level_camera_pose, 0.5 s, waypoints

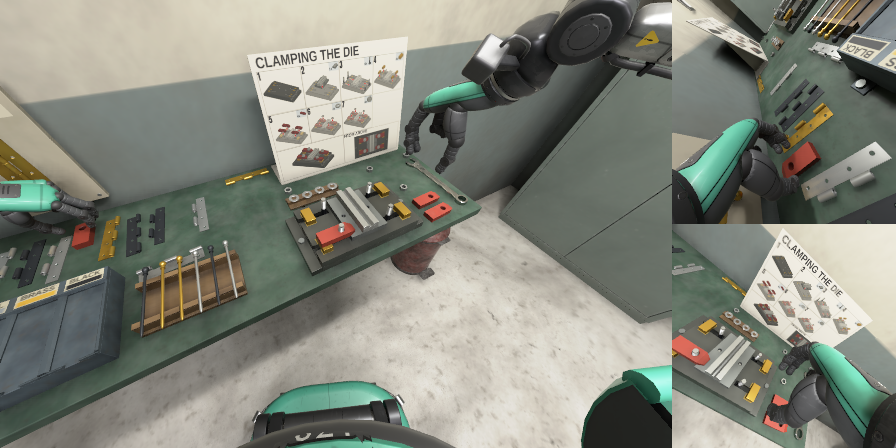R 165 224 351, 0 100 0, -48 0 88, 52, tips 15 13 124, 23 80 125, 7 80 125, -10 40 66, -21 39 59. L -580 390 320, -9 98 20, -87 2 -49, 42, tips 15 -18 125, 24 -75 126, 6 -75 126, -10 -40 66, -21 -39 59. Base. Camera 427, 1 76 65, 100 -1 0
R541556338500600500452500588052t500500500i500500500m500500500r500500500l500500500 L355598330491598520413502451042t500500500i500500500m500500500r500500500l500500500 B500500500

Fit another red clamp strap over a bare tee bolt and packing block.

L355603330491598520413502450013t500491500i500512500m501511500
